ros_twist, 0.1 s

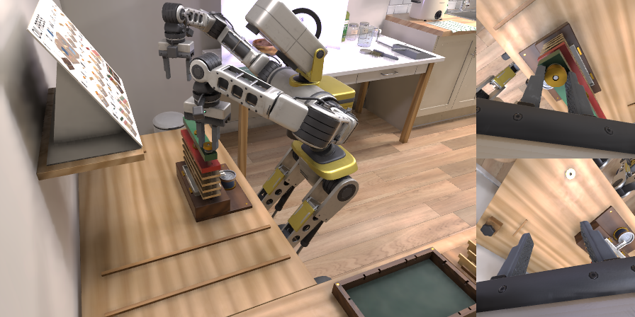R 421 -219 1098, 0 0 -100, -83 56 0, 67. L 442 183 1054, 0 0 -100, 72 -70 0, 29. Base. Camera 673 941 1539, -32 -76 -56, -93 38 2

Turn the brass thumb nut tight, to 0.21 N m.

right_twist: {linear: {x: 0.000, y: 0.000, z: 0.000}, angular: {x: 0.00, y: 0.00, z: 0.00}}
right_gripper: {position: 0.067}
left_twist: {linear: {x: -0.004, y: -0.004, z: -0.001}, angular: {x: 0.02, y: 0.04, z: -1.98}}
left_gripper: {position: 0.021}
cmd_vel: {linear: {x: 0.000, y: 0.000}, angular: {z: 0.00}}
